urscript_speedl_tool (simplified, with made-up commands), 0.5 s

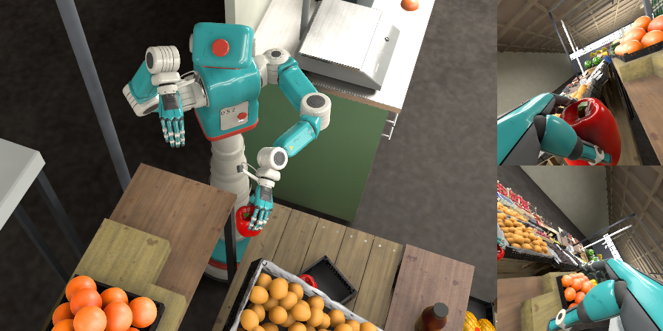R -158 1075 774, -1 95 -32, 27 -31 -91, 63, tips 10 -8 81, 14 69 82, 3 70 83, -8 70 80, -19 69 68. L -2 1334 697, -49 76 -43, -22 37 90, 60, tips 10 5 82, 14 -65 83, 2 -64 83, -8 -63 80, -18 -59 72. Camera 1689, 0 84 54, 100 0 0

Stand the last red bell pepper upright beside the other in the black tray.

right: speedl(in_tool([0.000, 0.000, 0.000, 0.00, 0.00, 0.00]), a=5)
right: rq_move(0)
right: set_thumb([0.000, 0.000, 0.000])
right: set_index([0.000, 0.000, 0.000])
right: set_middle([0.000, 0.000, 0.000])
right: set_ring([0.000, 0.000, 0.000])
right: set_little([0.000, 0.000, 0.000])
left: speedl(in_tool([-0.206, -0.060, -0.065, 0.24, -0.18, -0.35]), a=5)
left: rq_move(72)
left: set_thumb([0.000, 0.000, 0.000])
left: set_index([0.000, 0.000, 0.000])
left: set_middle([0.000, 0.000, 0.000])
left: set_ring([0.000, 0.000, 0.000])
left: set_little([0.000, 0.000, 0.000])
